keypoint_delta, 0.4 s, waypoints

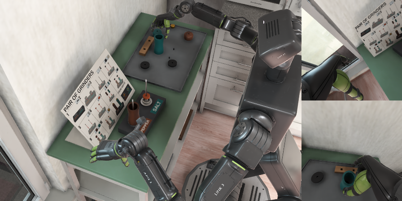R 44 1164 1384, -24 93 -29, -76 0 65, 50, tips 15 2 125, 15 91 125, 6 43 74, -10 40 66, -21 39 60. L -141 1060 571, 0 100 0, 93 0 -36, 96, tips 15 12 123, 21 -106 124, 4 -106 125, -13 -107 122, -28 -104 102. Base. Camera 2085, 0 78 62, 100 0 0

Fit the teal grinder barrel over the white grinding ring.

R501506503503501499496501505t500500500i500501500m500500500r500500500l501500499 L500500500 B500500500
